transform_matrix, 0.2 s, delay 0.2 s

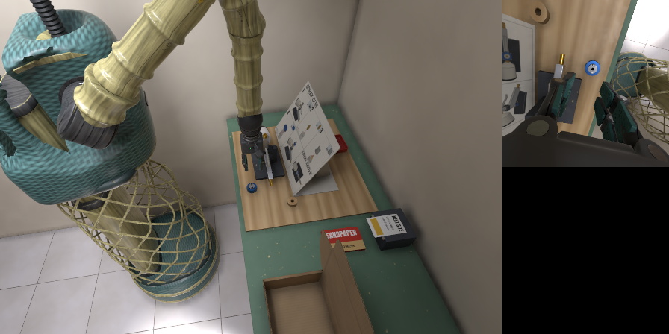R 518 -204 149, 0 0 -100, -97 26 0, 46. Base. Camera 319 -926 1014, 16 63 -76, 95 -32 -6
matrix: -0.259 -0.966 -0.003 0.518 -0.966 0.259 -0.003 -0.204 0.003 0.002 -1.000 0.149; gripper: 0.046
base: 0.000 0.000 0.000

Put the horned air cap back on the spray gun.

matrix: -0.203 -0.979 -0.007 0.503 -0.979 0.203 -0.003 -0.217 0.005 0.006 -1.000 0.105
